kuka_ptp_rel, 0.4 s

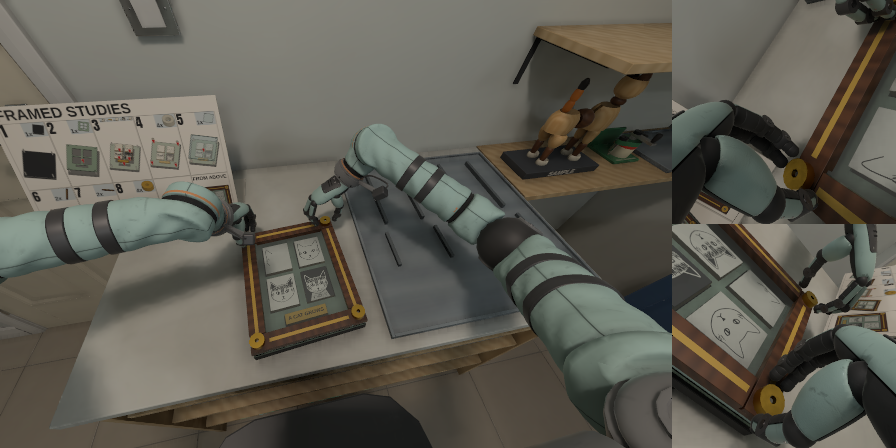R joints 60 35 -37 80 113 -94 -19, 535 -82 58, 0 0 -100, 0 100 0, 31, tips 13 17 104, 20 61 106, 5 61 105. L joints 77 53 -76 112 67 -77 91, 518 97 59, 0 1 -100, -96 27 0, 30, tips 13 -18 104, 20 -60 106, 6 -60 105. Torso joints 241. Base. Head -12 42. Camera 141 -16 512, 63 -15 -76, -20 -98 3

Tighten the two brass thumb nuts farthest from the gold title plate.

R: PTP_REL {A1 -0.82, A2 0.49, A3 -0.03, A4 1.52, A5 -1.92, A6 1.78, A7 2.52}
R: GRIP(15.0)
R: SET_thumb({thumb_x 0.1, thumb_y 2.2, thumb_z 0.0})
R: SET_index({index_x 0.0, index_y -7.6, index_z -0.5})
R: SET_middle({middle_x 0.0, middle_y -6.6, middle_z -0.6})
L: PTP_REL {A1 -0.51, A2 0.54, A3 0.21, A4 -0.29, A5 -0.01, A6 2.75, A7 -4.29}
L: GRIP(16.5)
L: SET_thumb({thumb_x 0.2, thumb_y -4.6, thumb_z 0.0})
L: SET_index({index_x 0.1, index_y 2.7, index_z -0.3})
L: SET_middle({middle_x 0.0, middle_y 4.3, middle_z 0.0})
